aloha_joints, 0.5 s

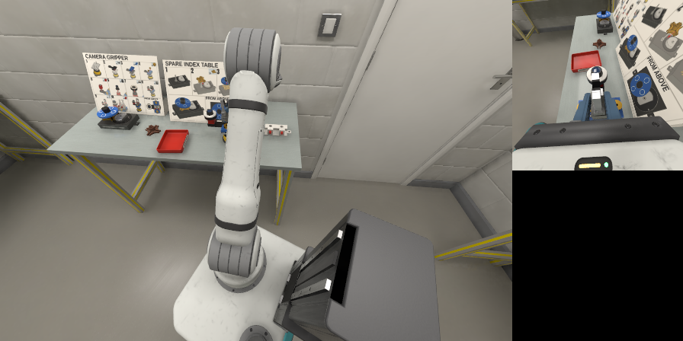R joints 73 33 91 -125 -74 60, 395 -482 183, 73 30 -62, 39 -92 0, 24. Torso joints 407. Base. Head -62 52. Camera -41 83 632, 29 -54 -79, -88 -47 0
[1.266, 0.569, 1.587, -2.184, -1.287, 1.042, 0.22, 0.407, 0.000, 0.000, 0.000, -1.084, 0.906]

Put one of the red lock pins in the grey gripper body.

[1.303, 0.512, 1.520, -2.192, -1.346, 1.087, 0.22, 0.407, 0.000, 0.000, 0.000, -1.083, 0.906]
